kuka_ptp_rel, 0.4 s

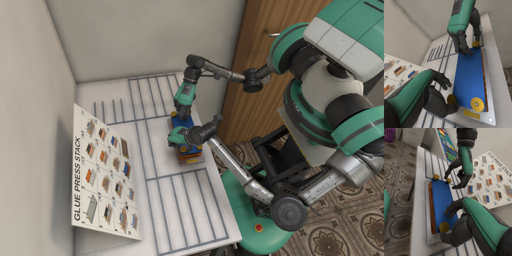R joints 11 24 9 117 56 -97 -41, 429 -242 84, 0 1 -100, 57 82 0, 42, tips 11 16 124, 24 73 125, 6 73 125, -10 40 66, -22 39 60. L joints 60 20 -65 94 52 -65 8, 492 -79 85, 0 -1 -100, -57 82 -1, 42, tips 21 -16 125, 23 -73 125, 6 -73 125, -10 -40 66, -22 -39 60. Torso joints 265. Base. Camera 654 490 948, -20 -59 -78, -97 25 6

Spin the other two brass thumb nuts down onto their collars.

R: PTP_REL {A1 0.02, A2 -0.87, A3 -2.24, A4 1.46, A5 -1.59, A6 0.50, A7 2.02}
R: GRIP(28.7)
R: SET_thumb({thumb_x 3.2, thumb_y 6.0, thumb_z -1.0})
L: PTP_REL {A1 1.15, A2 -2.13, A3 0.35, A4 -4.70, A5 1.21, A6 0.84, A7 -2.53}
L: GRIP(30.9)
L: SET_thumb({thumb_x -5.0, thumb_y -2.5, thumb_z -0.4})
SET_base({forward 0.1, left 0.3, turn_left 0.03})
